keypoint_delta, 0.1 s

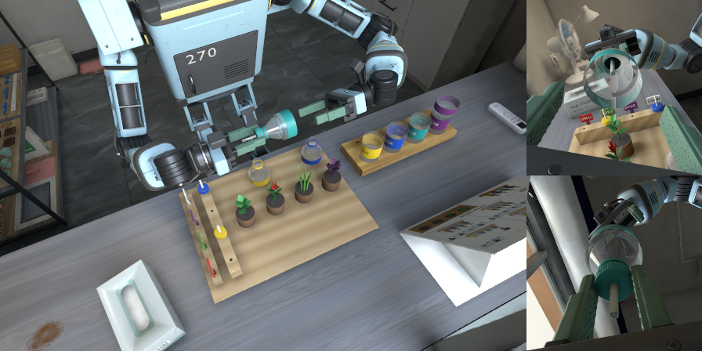R -55 552 515, 92 -1 40, -40 -1 92, 32. L 80 553 574, -92 3 -39, -33 50 80, 90. Base. Camera 841, -6 81 58, 100 7 0

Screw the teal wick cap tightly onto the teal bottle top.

R501499501498500503502502495 L488503496499492498503492500 B500500500
